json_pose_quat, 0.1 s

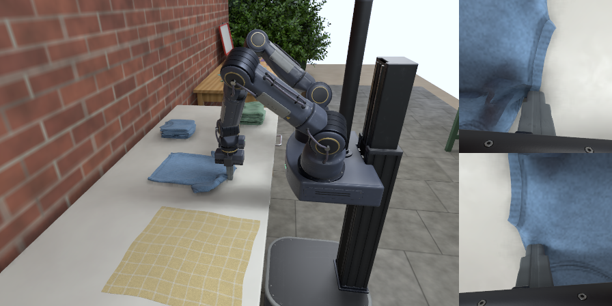R 410 -61 815, 0 5 -100, 100 0 0, 0. L 397 66 814, 0 -5 -100, -100 1 0, 0. Base. Camera 212 1088 1457, 16 -88 -46, -99 -17 -3
{"right": {"position": [0.410, -0.061, 0.815], "rotation": [0.018, -0.708, -0.705, -0.020], "gripper": 0.000}, "left": {"position": [0.397, 0.066, 0.814], "rotation": [0.017, 0.704, -0.710, 0.020], "gripper": 0.000}, "base": [0.000, 0.000, 0.000]}

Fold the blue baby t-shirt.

{"right": {"position": [0.410, -0.061, 0.813], "rotation": [0.019, -0.708, -0.705, -0.020], "gripper": 0.003}, "left": {"position": [0.389, 0.067, 0.812], "rotation": [0.018, 0.704, -0.710, 0.017], "gripper": 0.004}}
